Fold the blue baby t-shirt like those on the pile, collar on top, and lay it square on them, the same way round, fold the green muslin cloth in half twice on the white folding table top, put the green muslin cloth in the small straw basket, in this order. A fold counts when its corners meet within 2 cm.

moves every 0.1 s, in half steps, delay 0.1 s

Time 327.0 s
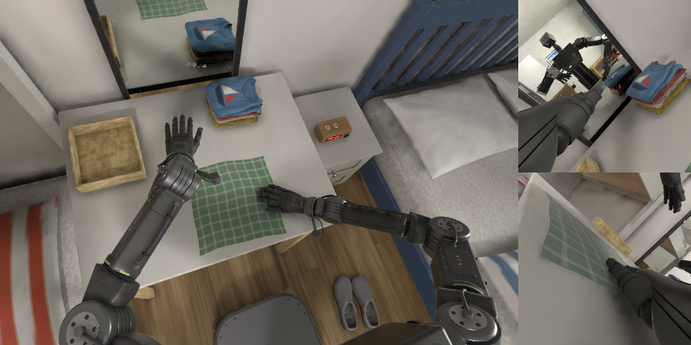C565 R551748328464593512412462530025t547587563i522621581m504628586r486622582l466603572e648685292 L479687345497597526510526404025t547413562i523380582m504371585r485378582l466397571e452662242

R537502508
R526504506m500501500
R517502502
hold
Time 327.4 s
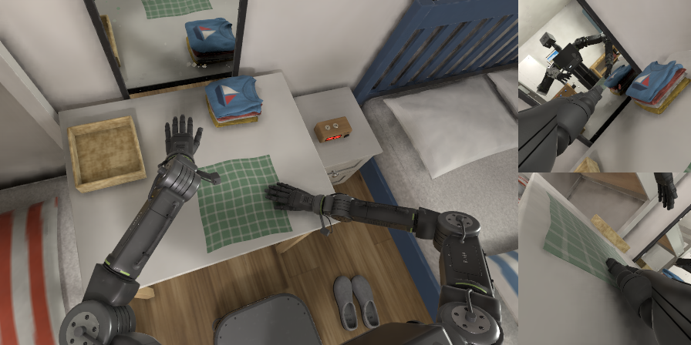C565 R557749330464593512412462530026t547587563i522621581m504630585r486622581l466603572e652679294 L479687345497597526510526404025t547413562i523380582m504371585r485378582l466397571e452662242

Rm500499500r499500500
R500500498m500500499
Ri500499500
hold
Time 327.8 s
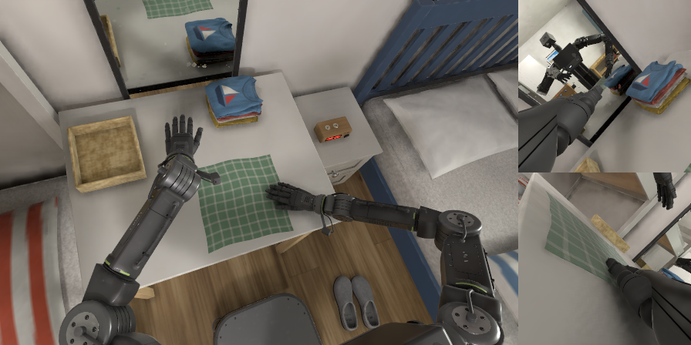C565 R558748330464593512412462530026t547587563i522621581m504630585r485622581l466603572e652678294 L479687345497597526510526404025t547413562i523380582m504371585r485378582l466397571e452662242

R500496498 L502500500
R500486498m500501498 L502504502498500498500
R500472498 L501510504495498497500
R500458498m500501498 L501516506491496498500
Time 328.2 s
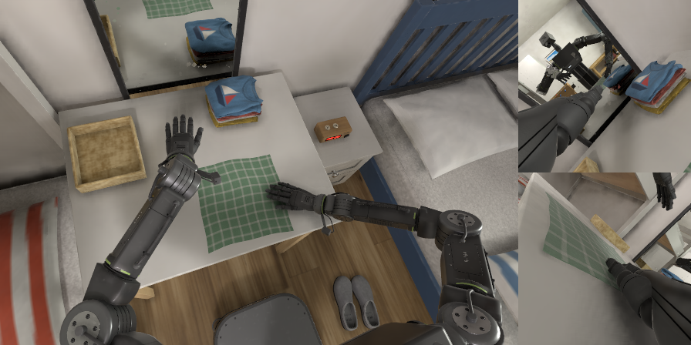C565 R558748330464593512412462530025t547587563i522620581m504629586r485622581l466603572e652677294 L479688345497597526511526404025t547413562i523380582m504371585r485378582l466397571e452662242

R498444500m500501498 L502522508491494496500
R497430503498504500500m500501499 L504528509491494496500
R491424512496510499500m500502498 L506534509491494496500
R485424524493518495500 L506534507493496497500e514504517
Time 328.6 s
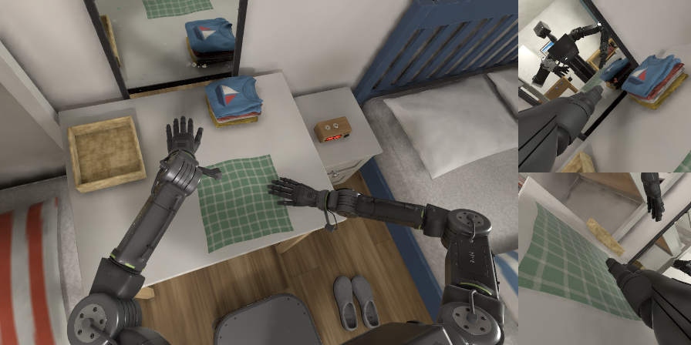C565 R557738331465593512413463531024t547587563i522620581m504628587r485622581l466603572e655674294 L479692347499598520514520403025t547413562i523380582m504371585r485378582l466397571e454662245

R482432537492524494500m500502497 L505530505493496497500
R479442544492530492500 L503526503
R478452546492532492500 L503522503498498498500
R478458546492532494500m500501498 L504520501
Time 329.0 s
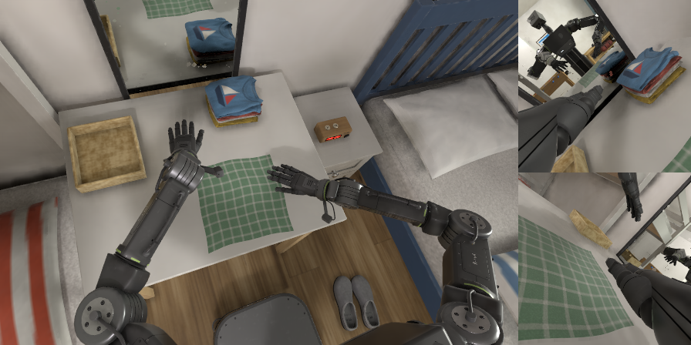C565 R554727337470595512417468545025t547587563i522620581m504628587r485622581l466603572e654675294 L480697348500599516516516403025t547413562i523380582m504371585r485378582l466397571e456663247

R482468539493526495500m500501498 L504514499
R489480523m500501499
R496490509500508498500m500502497 L502502498
hold
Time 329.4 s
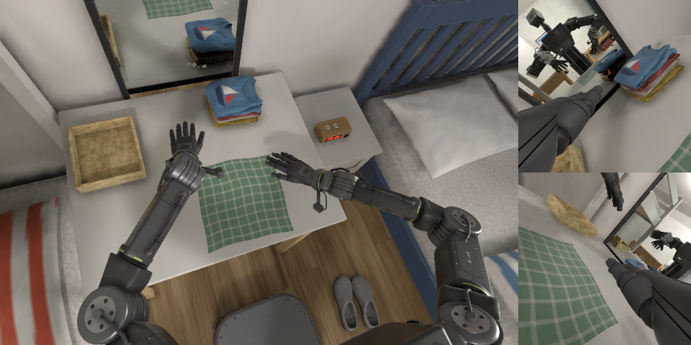C565 R552723343475596512423473557024t547587563i522620581m504628588r485622581l466603572e650677296 L481700348501599516517516403025t547413562i523380582m504371585r485378582l466397571e457664247

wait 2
Rm500502497
hold
R497500497 L499500496
L497500497
